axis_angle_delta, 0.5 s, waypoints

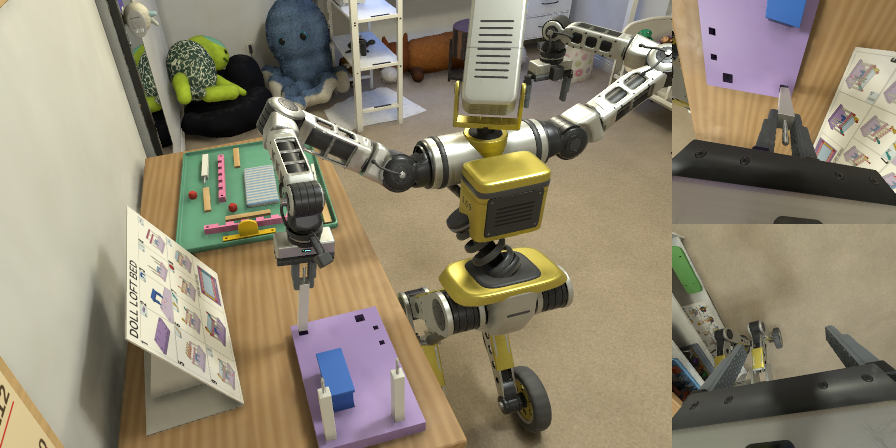R 320 -338 220, 0 0 -100, 0 -100 0, 110. L -186 498 183, 7 12 -99, -1 99 12, 19. Base. Camera -983 568 913, 79 -15 -60, -24 -97 -8

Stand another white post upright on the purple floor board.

right position: 0.0 0.0 0.0
left position: -0.5 -0.4 -1.3; rotation: 0.30 -0.93 -0.20 0.8; gripper: 1.0
base: 0.0 0.0 0.0
